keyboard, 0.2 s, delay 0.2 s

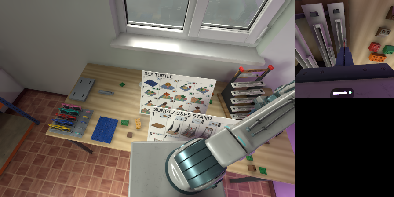R 641 790 393, -14 99 -1, 9 0 -100, 1. Base. Head 0 57. Camera 870, 0 84 54, 100 0 0

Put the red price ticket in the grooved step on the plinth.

> d1 f2 x1
